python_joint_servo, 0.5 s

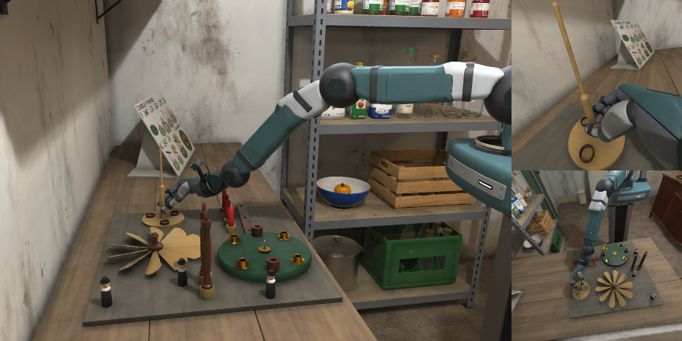R joints 28 84 54 -19 65, 790 -346 55, 76 21 -61, 27 -96 0, 10, tips 15 33 124, 24 57 126, 6 59 125. Torso joints 712. Camera 608 848 521, -6 -96 -29, -100 5 2
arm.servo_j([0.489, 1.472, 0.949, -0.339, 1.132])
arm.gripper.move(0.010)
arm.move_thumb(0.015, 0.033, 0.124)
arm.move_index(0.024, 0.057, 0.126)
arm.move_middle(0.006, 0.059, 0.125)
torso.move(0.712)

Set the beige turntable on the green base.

arm.servo_j([0.471, 1.298, 1.229, -0.457, 1.136])
arm.gripper.move(0.000)
arm.move_thumb(0.015, 0.037, 0.123)
arm.move_index(0.023, 0.055, 0.125)
arm.move_middle(0.006, 0.058, 0.124)
